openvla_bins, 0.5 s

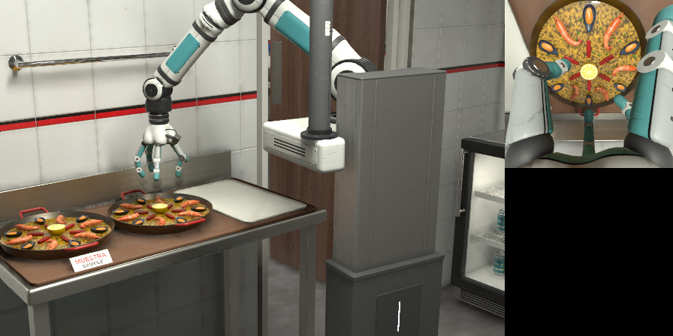R -277 10 2070, 0 97 26, -96 -7 28, 93, tips 0 -55 147, 111 -36 131, 32 44 147, -32 44 147, -111 -36 131. Base. Camera 705, 0 -97 -26

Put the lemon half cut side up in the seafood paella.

172 120 68 128 128 128 217 128 114 128 128 128 128 136 139 128 120 139 128 128 128 128 128 128 128
